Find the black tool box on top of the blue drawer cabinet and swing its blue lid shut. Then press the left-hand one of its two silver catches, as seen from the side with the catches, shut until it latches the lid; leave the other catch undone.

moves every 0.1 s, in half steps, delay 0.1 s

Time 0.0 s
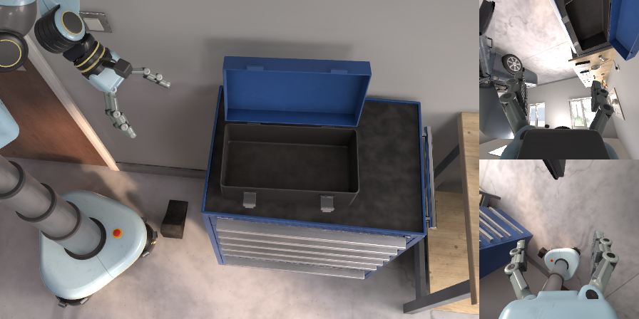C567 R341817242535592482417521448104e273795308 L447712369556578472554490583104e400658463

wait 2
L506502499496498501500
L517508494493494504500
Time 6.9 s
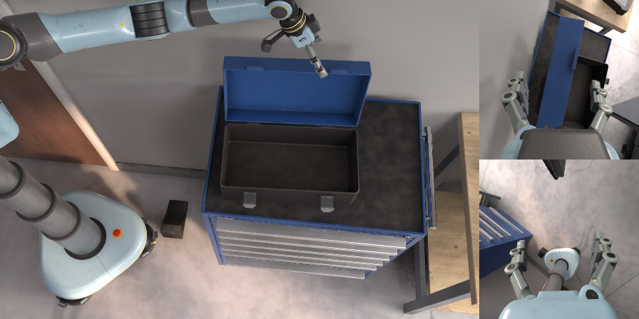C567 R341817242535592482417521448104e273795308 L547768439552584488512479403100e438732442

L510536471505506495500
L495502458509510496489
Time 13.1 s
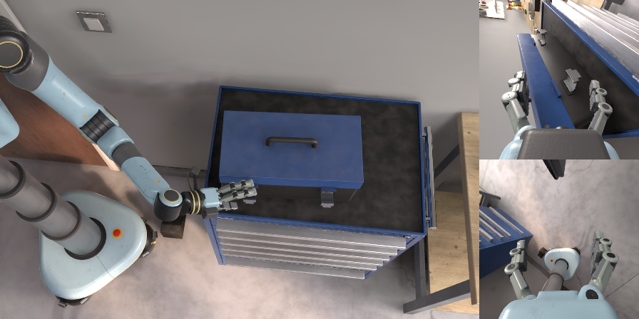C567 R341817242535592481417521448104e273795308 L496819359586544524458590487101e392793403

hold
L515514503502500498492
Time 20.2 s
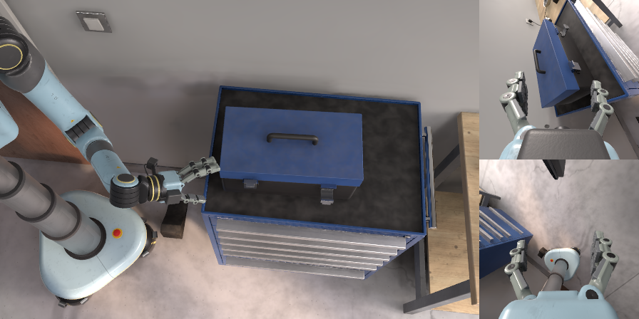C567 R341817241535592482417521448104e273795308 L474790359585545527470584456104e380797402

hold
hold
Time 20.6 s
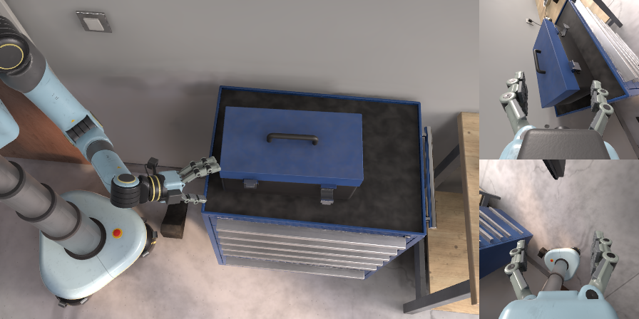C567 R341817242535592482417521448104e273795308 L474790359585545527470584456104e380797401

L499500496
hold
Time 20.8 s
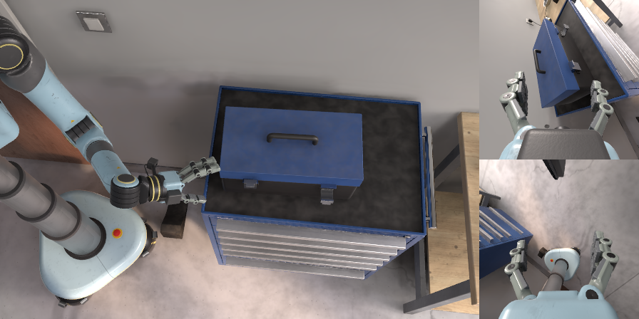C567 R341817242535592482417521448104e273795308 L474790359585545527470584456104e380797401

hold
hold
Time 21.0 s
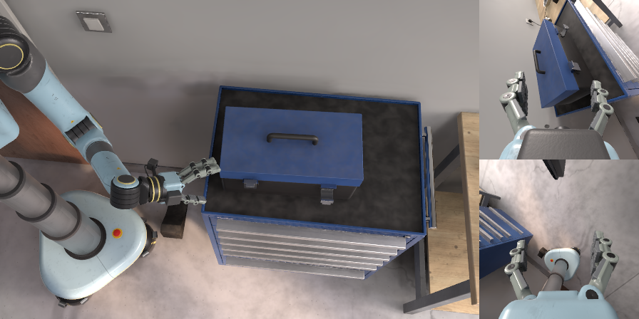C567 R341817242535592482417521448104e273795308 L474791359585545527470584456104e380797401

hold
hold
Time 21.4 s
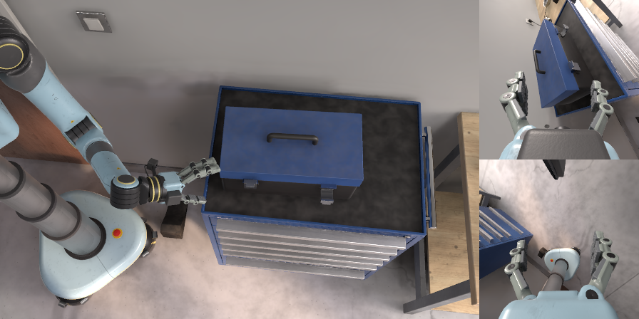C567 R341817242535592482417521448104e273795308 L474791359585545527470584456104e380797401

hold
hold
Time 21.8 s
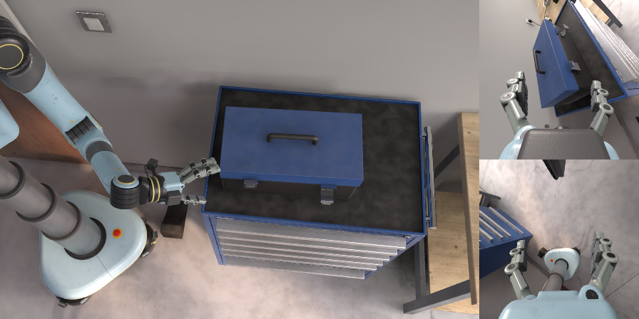C567 R341817242535592482417521448104e273795308 L474791359585545527470584456104e380797401

done
